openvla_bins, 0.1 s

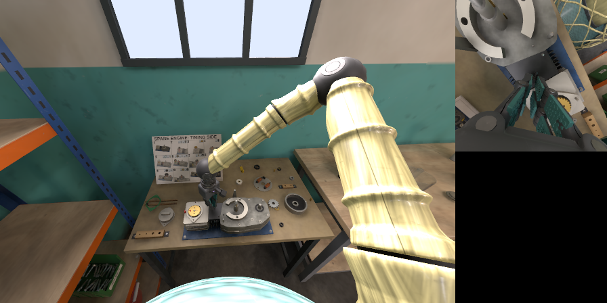R -81 251 734, -1 79 61, -72 42 -55, 9. Camera 1575, 0 -79 -61

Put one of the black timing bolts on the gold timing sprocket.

128 129 129 128 128 128 15
